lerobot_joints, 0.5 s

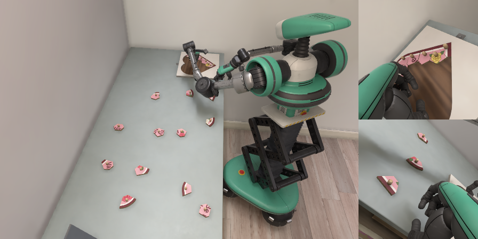R joints 81 5 -87 99 55 -62 32, 376 214 875, -1 0 -100, 43 90 0, 11, tips 18 29 106, 17 65 108, 6 44 74, -10 41 66, -21 39 60. L joints 55 41 -29 75 70 -73 -32, 623 284 877, 1 0 -100, -74 67 -1, 11, tips 18 -29 107, 18 -65 108, 6 -43 74, -10 -42 64, -21 -39 59. Torso joints 224. Base. Camera -812 1006 1942, 65 -28 -70, -39 -92 0
{"right_j1.pos": 81.3, "right_j2.pos": 4.9, "right_j3.pos": -86.9, "right_j4.pos": 98.7, "right_j5.pos": 54.8, "right_j6.pos": -61.6, "right_j7.pos": 32.5, "right_grip.pos": 11, "right_thumb_x.pos": 17.5, "right_thumb_y.pos": 28.6, "right_thumb_z.pos": 106.4, "right_index_x.pos": 17.5, "right_index_y.pos": 65.3, "right_index_z.pos": 107.8, "right_middle_x.pos": 6.5, "right_middle_y.pos": 43.7, "right_middle_z.pos": 74.0, "right_ring_x.pos": -9.6, "right_ring_y.pos": 40.6, "right_ring_z.pos": 65.9, "right_little_x.pos": -21.3, "right_little_y.pos": 39.1, "right_little_z.pos": 59.5, "left_j1.pos": 54.7, "left_j2.pos": 41.4, "left_j3.pos": -28.7, "left_j4.pos": 75.3, "left_j5.pos": 70.1, "left_j6.pos": -73.4, "left_j7.pos": -31.8, "left_grip.pos": 11, "left_thumb_x.pos": 17.7, "left_thumb_y.pos": -28.6, "left_thumb_z.pos": 106.6, "left_index_x.pos": 17.6, "left_index_y.pos": -65.2, "left_index_z.pos": 108.2, "left_middle_x.pos": 6.1, "left_middle_y.pos": -43.4, "left_middle_z.pos": 73.8, "left_ring_x.pos": -9.7, "left_ring_y.pos": -41.8, "left_ring_z.pos": 64.4, "left_little_x.pos": -21.2, "left_little_y.pos": -39.0, "left_little_z.pos": 59.1, "t1.pos": 224.0, "forward.pos": 0.0, "left.pos": 0.0, "turn_left.pos": 0.0}

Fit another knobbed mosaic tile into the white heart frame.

{"right_j1.pos": 79.1, "right_j2.pos": -11.3, "right_j3.pos": -89.9, "right_j4.pos": 87.3, "right_j5.pos": 45.7, "right_j6.pos": -64.8, "right_j7.pos": 44.8, "right_grip.pos": 12, "right_thumb_x.pos": 17.5, "right_thumb_y.pos": 28.8, "right_thumb_z.pos": 106.3, "right_index_x.pos": 17.4, "right_index_y.pos": 65.2, "right_index_z.pos": 107.7, "right_middle_x.pos": 6.2, "right_middle_y.pos": 43.8, "right_middle_z.pos": 73.6, "right_ring_x.pos": -9.6, "right_ring_y.pos": 40.7, "right_ring_z.pos": 65.8, "right_little_x.pos": -20.7, "right_little_y.pos": 39.3, "right_little_z.pos": 59.6, "left_j1.pos": 46.4, "left_j2.pos": 53.9, "left_j3.pos": -19.7, "left_j4.pos": 75.6, "left_j5.pos": 74.2, "left_j6.pos": -71.0, "left_j7.pos": -29.4, "left_grip.pos": 11, "left_thumb_x.pos": 17.7, "left_thumb_y.pos": -28.8, "left_thumb_z.pos": 106.5, "left_index_x.pos": 17.6, "left_index_y.pos": -65.0, "left_index_z.pos": 108.1, "left_middle_x.pos": 6.0, "left_middle_y.pos": -43.6, "left_middle_z.pos": 74.5, "left_ring_x.pos": -9.7, "left_ring_y.pos": -40.9, "left_ring_z.pos": 65.1, "left_little_x.pos": -21.2, "left_little_y.pos": -39.1, "left_little_z.pos": 59.4, "t1.pos": 224.4, "forward.pos": 0.0, "left.pos": -0.1, "turn_left.pos": 0.0}
